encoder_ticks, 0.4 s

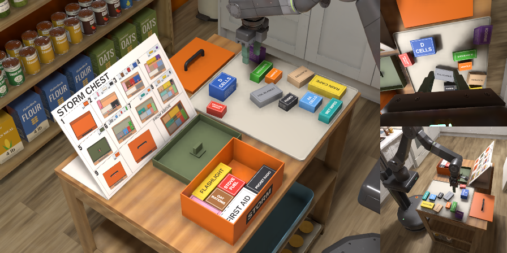R joints 2 48 66 -1 66 3, 655 -85 151, 0 -1 -100, -7 -100 1, 47. Torso joints 506. Camera -39 1092 1215, 44 -54 -71, -80 -60 -4
2068,2598,2800,2042,2795,2078,47,506

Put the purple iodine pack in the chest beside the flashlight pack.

2161,2691,2627,2044,2873,1992,47,505
